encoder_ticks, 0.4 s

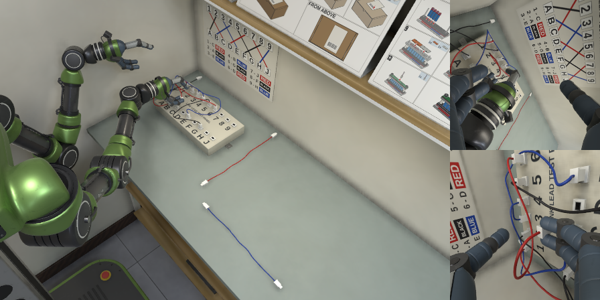R joints -47 47 46 93 50 84, 738 244 131, 77 -5 -64, -64 1 -77, 37, tips 0 -28 146, 12 26 147, -12 26 147. L joints 24 18 132 53 -65 136, 627 313 327, 84 -11 -53, 43 -46 78, 86, tips 0 52 146, 12 -51 146, -12 -51 147. Torso joints 519. Base. Camera 55 -800 1218, 43 49 -76, 75 -66 0
1510,2587,2576,3101,2613,3005,37,0,-28,146,12,26,147,-12,26,147,2325,2252,3547,2654,1310,3594,86,0,52,146,12,-51,146,-12,-51,147,519,0,0,2048

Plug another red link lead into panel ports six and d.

1516,2569,2566,3078,2607,3041,36,0,-28,146,12,26,147,-12,26,146,2325,2252,3546,2654,1310,3594,86,0,52,146,12,-51,147,-12,-52,147,519,0,0,2048
